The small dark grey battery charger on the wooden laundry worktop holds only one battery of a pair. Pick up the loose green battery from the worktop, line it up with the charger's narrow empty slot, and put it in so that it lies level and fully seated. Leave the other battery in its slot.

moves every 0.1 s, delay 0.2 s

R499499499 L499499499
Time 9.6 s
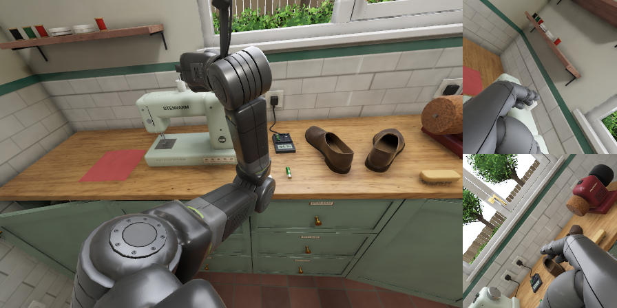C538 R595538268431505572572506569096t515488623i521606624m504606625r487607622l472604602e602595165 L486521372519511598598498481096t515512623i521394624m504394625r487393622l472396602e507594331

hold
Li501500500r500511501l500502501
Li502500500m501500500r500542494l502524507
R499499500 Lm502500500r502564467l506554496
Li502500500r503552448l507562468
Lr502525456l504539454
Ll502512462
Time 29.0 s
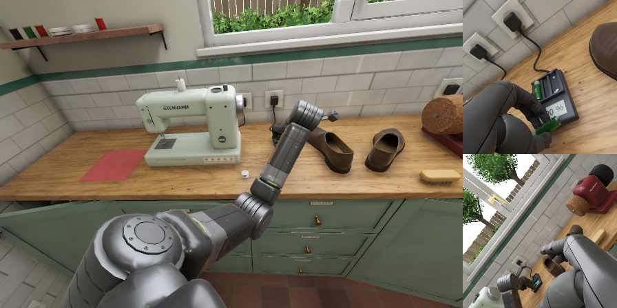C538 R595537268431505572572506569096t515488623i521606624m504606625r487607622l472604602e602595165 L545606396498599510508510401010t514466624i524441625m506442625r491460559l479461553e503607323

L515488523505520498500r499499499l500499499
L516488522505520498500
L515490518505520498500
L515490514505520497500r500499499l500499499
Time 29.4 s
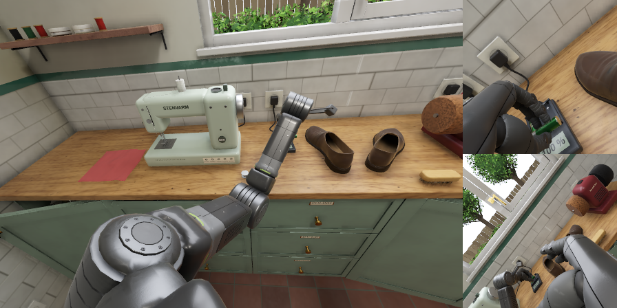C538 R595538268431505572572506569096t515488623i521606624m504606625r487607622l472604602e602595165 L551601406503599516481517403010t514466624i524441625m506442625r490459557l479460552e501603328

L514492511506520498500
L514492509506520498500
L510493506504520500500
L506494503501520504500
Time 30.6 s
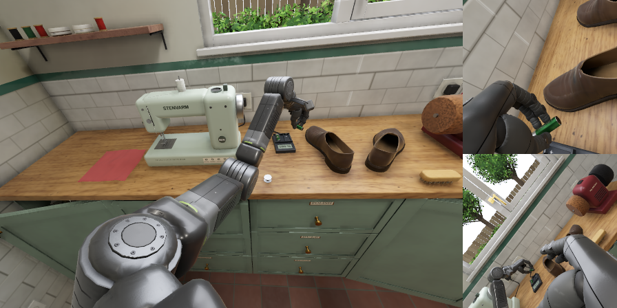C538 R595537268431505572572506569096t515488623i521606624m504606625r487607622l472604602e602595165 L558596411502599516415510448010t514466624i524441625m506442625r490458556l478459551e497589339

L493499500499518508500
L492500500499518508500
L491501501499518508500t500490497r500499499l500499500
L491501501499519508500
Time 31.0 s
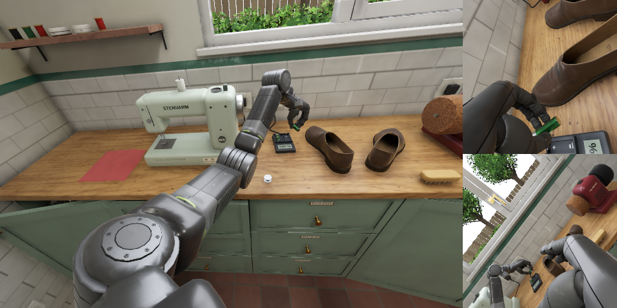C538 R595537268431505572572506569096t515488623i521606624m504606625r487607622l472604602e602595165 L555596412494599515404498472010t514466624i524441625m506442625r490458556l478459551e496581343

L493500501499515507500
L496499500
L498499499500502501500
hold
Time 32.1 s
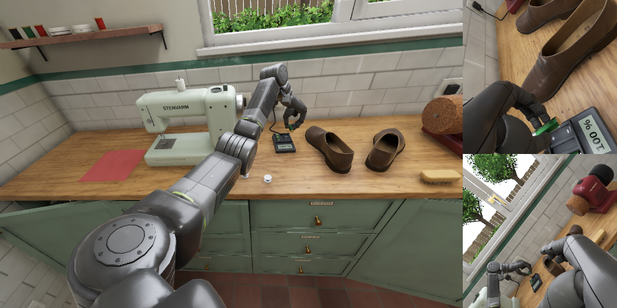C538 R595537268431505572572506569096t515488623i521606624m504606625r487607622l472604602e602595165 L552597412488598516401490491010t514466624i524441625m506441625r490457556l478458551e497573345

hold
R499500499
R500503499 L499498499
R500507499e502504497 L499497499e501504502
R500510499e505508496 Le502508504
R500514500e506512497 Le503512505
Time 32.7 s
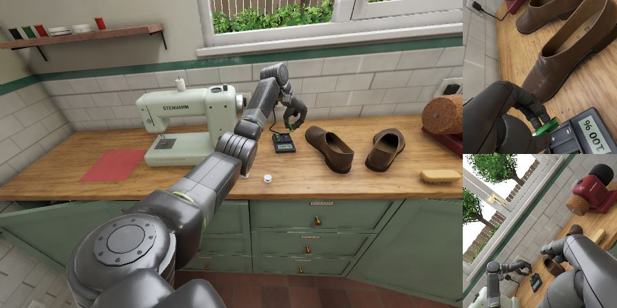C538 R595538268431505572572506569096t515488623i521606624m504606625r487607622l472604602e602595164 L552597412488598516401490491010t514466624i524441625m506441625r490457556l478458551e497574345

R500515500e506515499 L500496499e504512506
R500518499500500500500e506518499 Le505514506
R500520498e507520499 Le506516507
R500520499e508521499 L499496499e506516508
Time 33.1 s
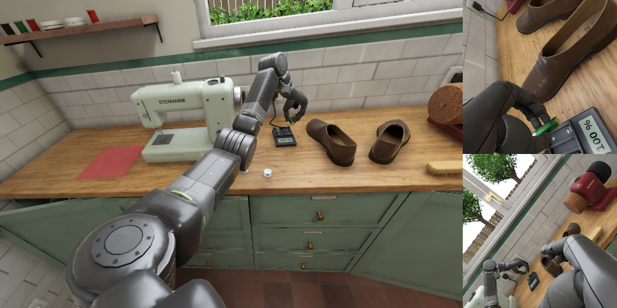C539 R592538266431505572572506569096t515488623i521606624m504606625r487607622l472604602e601594161 L549589410488598516401489491010t514466624i524441625m506441625r490457556l478458551e495572345

R500522499e509523500 Le507516509
R499521499500500500500e509523501 Le507516509
R499520499e508523501 Le508515508
R499519498e508521501 L499498498e507514508
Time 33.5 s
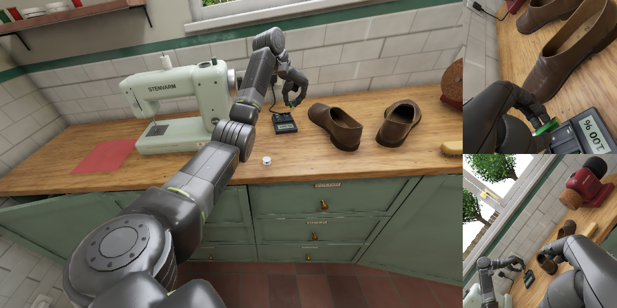C540 R587535262430505572572506569096t515488623i521606624m504606625r487607622l472604602e599591157 L542578406488598516401490490010t514466624i524441625m506441625r490457556l478458551e491568344

R499517498e507520501 L499499498e507513507
R498515498e507517502 Le506511506
R498512499e506514502 L500499499e506508505
R498509498e505511501 L500500499e505506504
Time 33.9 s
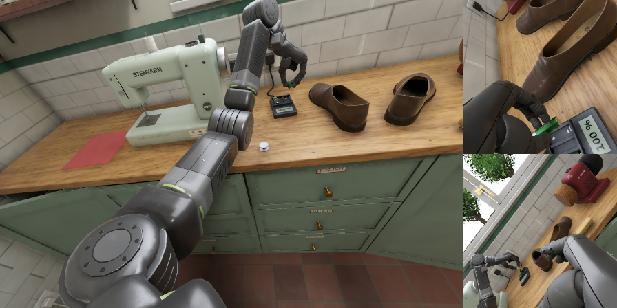C542 R581532258430505571571506570096t515488623i521606624m504606625r487607622l472604602e597588153 L536567402488598516401490490010t514466624i524441625m506441625r490457556l478458551e487562342

R499504498e504507500 Le504504503
R498501498
hold
R499499499
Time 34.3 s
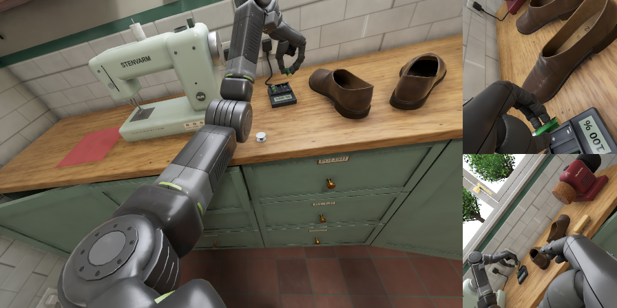C543 R578530256430505571571506570096t515488623i521606624m504606625r487607622l472604602e596585151 L532561400488598515401490489010t514466624i524441625m506441625r490457556l478458551e485559341

hold
hold
hold
L498510506498504501500
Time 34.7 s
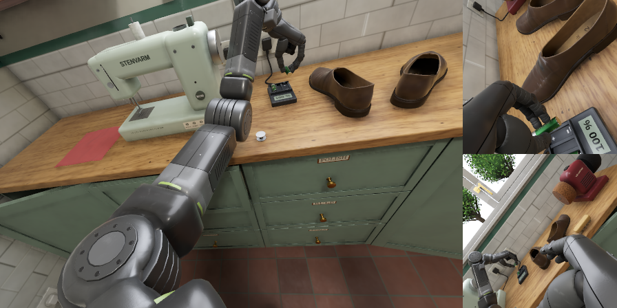C543 R577530256430505571571506570096t515488623i521606624m504606625r487607622l472604602e596585152 L532561400488598515401490489010t514466624i524441625m506441625r490457556l478458551e485559341

L497521512497508501500
L497525512497508501500
L498520506498506500500
R499499499501500499500 L499510502
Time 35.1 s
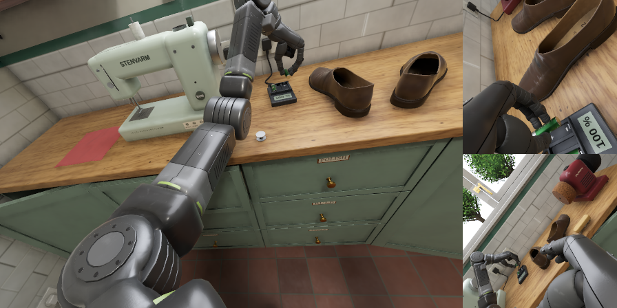C543 R577530256430505571571506570096t515488623i521606624m504606625r487607622l472604602e596585152 L532567403488598513401488496010t514466624i524441625m506441625r490457556l478458551e485557342

R499499498 L499503499500501500500
hold
hold
hold
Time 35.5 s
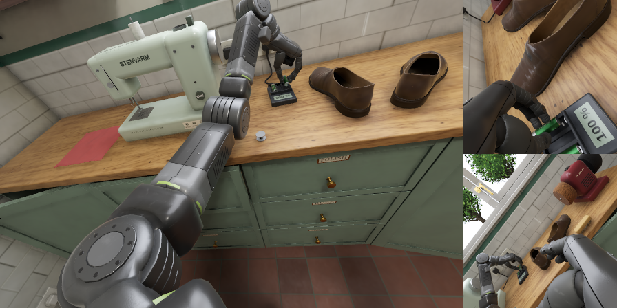C543 R577530256430505571571505570096t515488623i521606624m504606625r487607622l472604602e596585151 L531571404488599513401488500010t514466624i524441625m506441625r490457556l478458551e484558342

L500501499
L499503498500499500500
L499504498
L499503498499500500500
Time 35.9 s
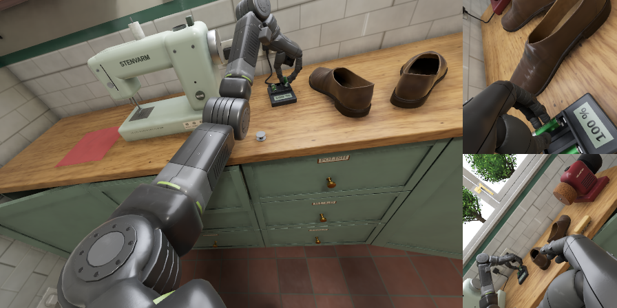C543 R577530256430505571571505570096t515488623i521606624m504606625r487607622l472604602e596586151 L531572404488598513401488500010t514466624i524441625m506441625r490457556l478458551e484558342

L500502498
L500500498498500500500
L500500499497500500500
L499499500495500500500
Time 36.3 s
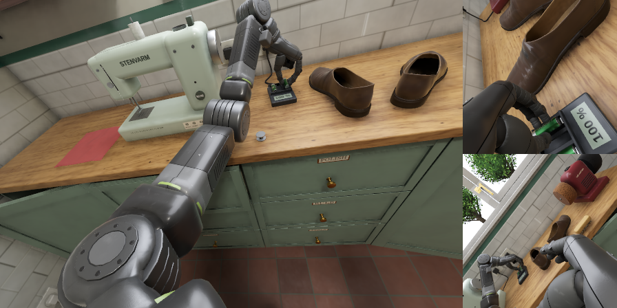C543 R577530256430505571571505570096t515488623i521606624m504606625r487607622l472604602e596586151 L531573403488599511401488500010t514466624i524441625m506441625r490457556l478458551e484559342

L499501500
L499502499
hold
hold
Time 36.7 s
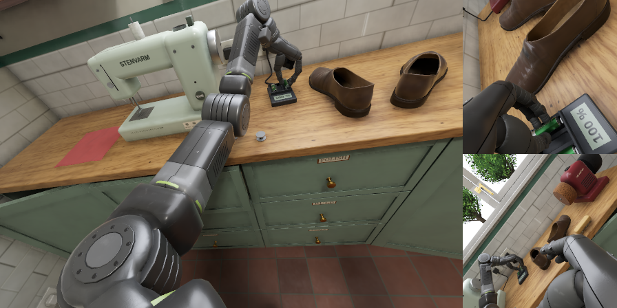C543 R577530256430505571571505570096t515488623i521606624m504606625r487607622l472604602e596586151 L531574404488599507401488501010t513466624i524441625m506441625r490457556l478458551e485556342

hold
Lt501492498i499504499m500504499
Lt500497500i500501500m500501500
Lt500501500i500499500m500499500
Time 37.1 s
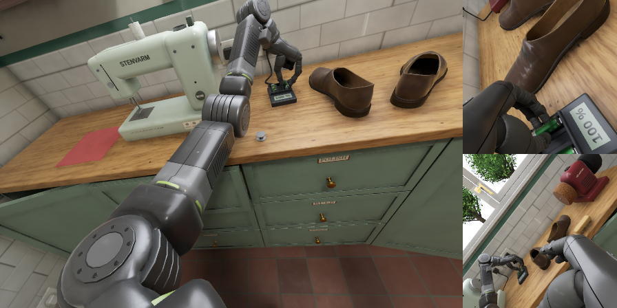C543 R577530256430505571571505570096t515488623i521606624m504606625r487607622l472604602e596586151 L531574404488599507401488501010t513466624i524441625m506441625r490457556l478458551e485556342

Lt500501500i500498500
Lt500502500i500498500m500498500
Lt500502500i500497500m500497500
Lt500504499i500495500m500496499
Lt500503500i500494501m500497500
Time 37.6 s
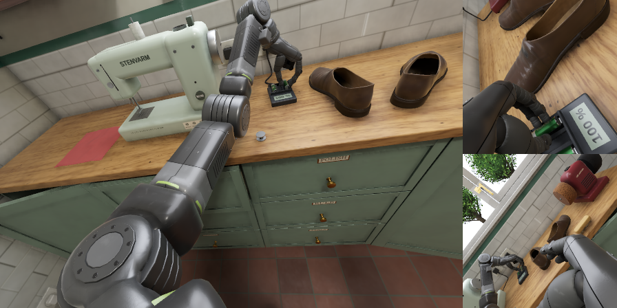C543 R577530256430505571571505570096t515488623i521606624m504606625r487607622l472604602e596586151 L531574404488599506401488501014t513468624i524440625m506439625r490457556l478458551e485556342

hold
Li501495501
L500498499500499500500i501495501
L500491499499494500500i501494501
L498483499498489501500i501497501m500499500r500500501l500500501
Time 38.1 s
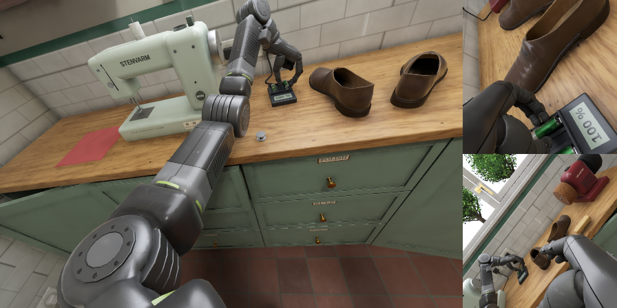C543 R577530256430505571571505570096t515488623i521606624m504606625r487607622l472604602e596586152 L531574404488599506401488500020t513471624i523437625m506436625r490457556l478458551e485556342

L492481497497485501500t501500500i500501500r500501504l501502503
L487487496497483501500t502500500r500503505l500501503
L488496497497481501500r500502506l501502505
L492503498497482501500r500501503
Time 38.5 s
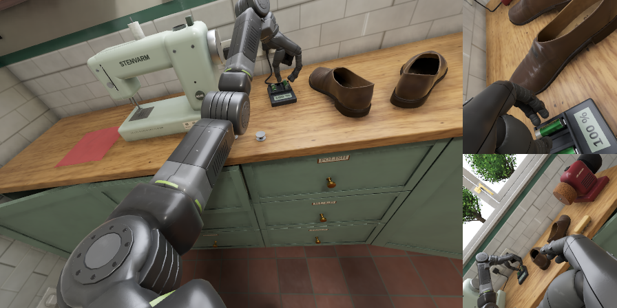C543 R577530256430505571571505570096t515488623i521606624m504606625r487607622l472604602e595586151 L530569403486599501402487485022t513471624i524433626m506435625r490458558l478459553e484556342

L497507499498487501500r500500502l500500503
L499509499499493500500r500500502l500500502
L500509499
L499510499r500500502l500500502
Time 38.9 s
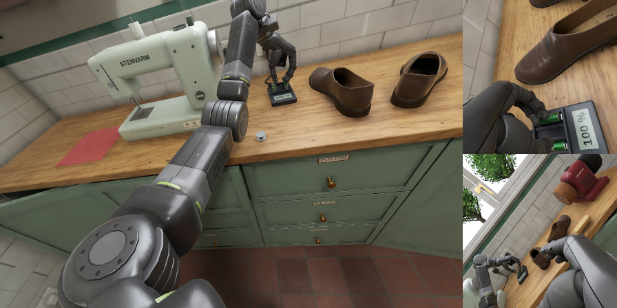C543 R577530256430505571571505570096t515488623i521606624m504606625r487607622l472604602e596586151 L527570403485599495407485465022t515471624i524435625m506435625r490460562l478460557e483561342

L499509499r500500502
L499510499499500501500l501500501
L499511499i500498501
L498511499
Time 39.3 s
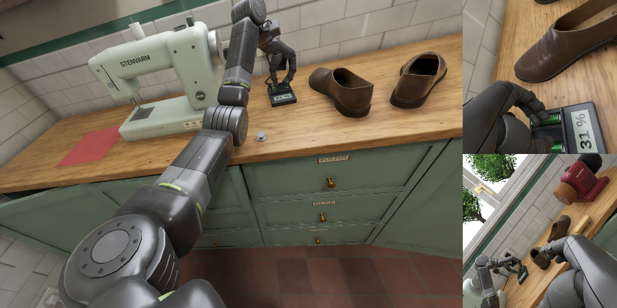C542 R578530256430505571571505570096t515488623i521606624m504606625r487607622l472604602e596586152 L527572403487599496408486464021t515471624i524436625m506435625r490460565l478460559e483563342

Li500496502
L497511500m500498501
Li501495502
Li501494502m500497501
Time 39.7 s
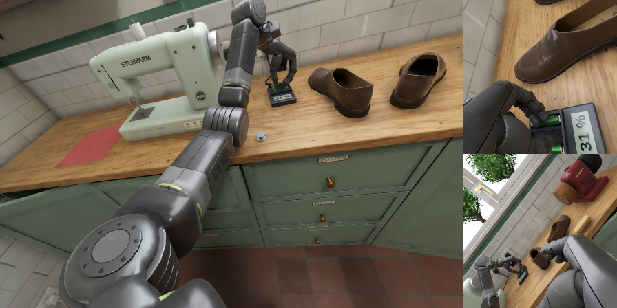C542 R578530256430505571571505570096t515488623i521606624m504606625r487607622l472604602e596586152 L528572403488599495408487464020t515471624i523437624m506436625r490460565l479460559e483563343

hold
L497503500499500502500t500506500i502487502m500491501
L497489500500498501500t500511500i502480502m500484501
L500474500503494498500t500513500i501475500m500479500
R498498499500500500500 L504461499507490493500t500510500i500490499m500483500
R498498497 L509459497510487491500i499501499m500497499
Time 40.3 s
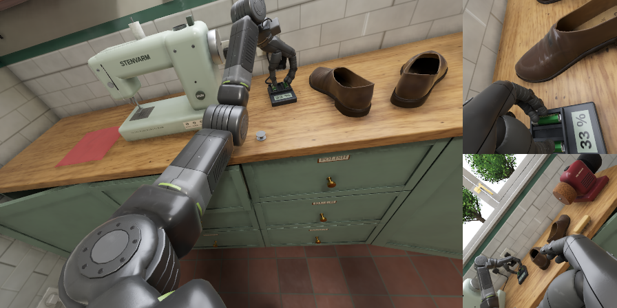C543 R578530256430505571571506570096t515488623i521606624m504606625r487607622l472604602e596585151 L527568403488599496409488461045t515480624i525419626m506421626r490460565l479460559e483561342

L514463499510485490500m500504500
L519468501510485490500i500504500m500506500
L523470502510485489500i500502500
L519477501508489491500
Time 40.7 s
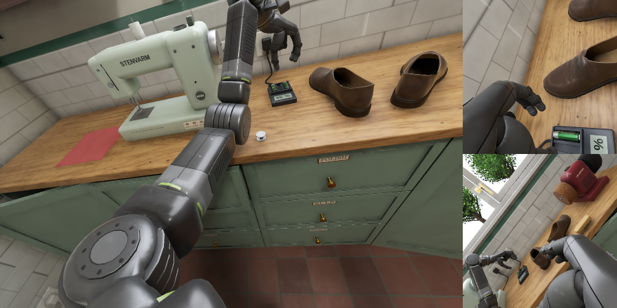C543 R577530256430505571571505570096t515488623i521606624m504606625r487607622l472604602e596585151 L533554404501600508418506443052t515486624i524420625m506419625r490460565l479460559e485561341

L510487500504494495500
hold
hold
hold
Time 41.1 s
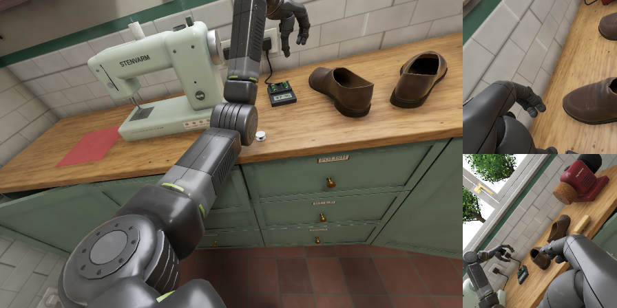C543 R577530256430505571571506570096t515488623i521606624m504606625r487607622l472604602e596585152 L539548404508598515425516436051t515486624i524421625m506420625r490460565l479460559e488561340

hold
R500499499
L499500499
hold
L499500500
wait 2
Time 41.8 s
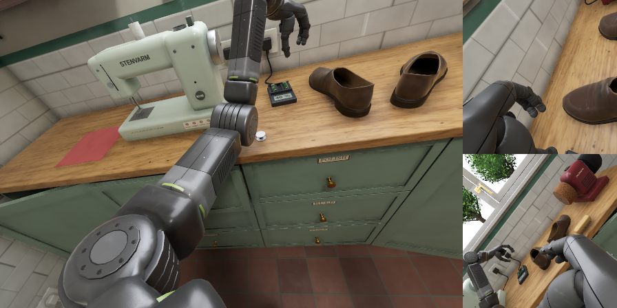C543 R577530256430505571571506570096t515488623i521606624m504606625r487607622l472604602e596585151 L539548404508598515425516436051t515486624i524421625m506420625r490460565l479460559e488562340

hold
hold
hold
hold
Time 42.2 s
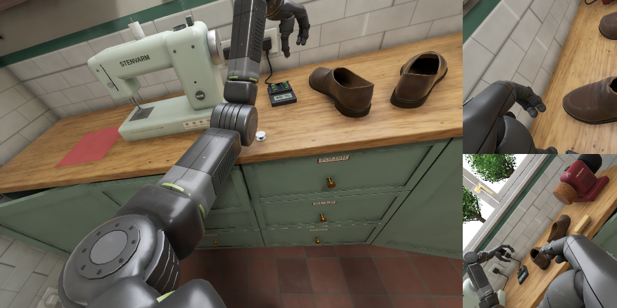C543 R577530256430505571571506570096t515488623i521606624m504606625r487607622l472604602e596585152 L538549405508598515425516436051t515486624i524421625m506420625r490460565l479460559e488562340

hold
hold
hold
hold
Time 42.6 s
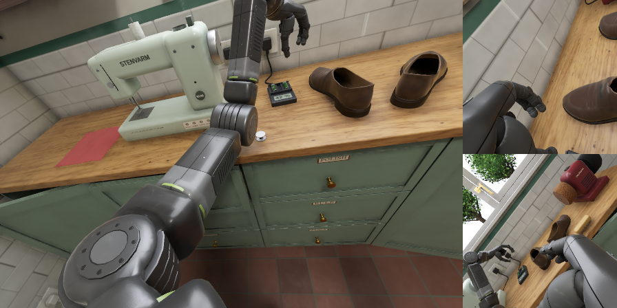C543 R577530256430505571571506570096t515488623i521606624m504606625r487607622l472604602e596585152 L538549405508598515425516436051t515486624i524421625m506420625r490460565l479460559e488562340

done
